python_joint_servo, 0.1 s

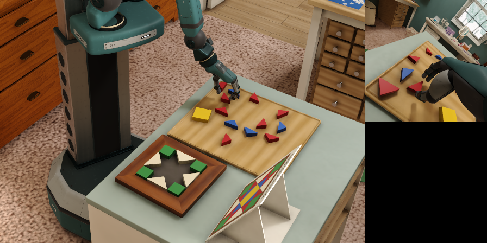R joints -35 35 132 -25 8, 429 279 46, -2 9 -100, 88 47 2, 37, tips 16 20 124, 24 73 125, 6 73 125. Torso joints 644. Base. Camera 1789 -756 1352, -64 41 -65, 51 86 4
arm.servo_j([-0.605, 0.604, 2.302, -0.435, 0.140])
arm.gripper.move(0.037)
arm.move_thumb(0.016, 0.020, 0.124)
arm.move_index(0.024, 0.073, 0.125)
arm.move_middle(0.006, 0.073, 0.125)
torso.move(0.644)
base.move(0.000, 0.000, 0.000)

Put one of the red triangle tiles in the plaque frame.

arm.servo_j([-0.604, 0.653, 2.293, -0.478, 0.139])
arm.gripper.move(0.036)
arm.move_thumb(0.016, 0.023, 0.124)
arm.move_index(0.024, 0.071, 0.125)
arm.move_middle(0.006, 0.070, 0.125)
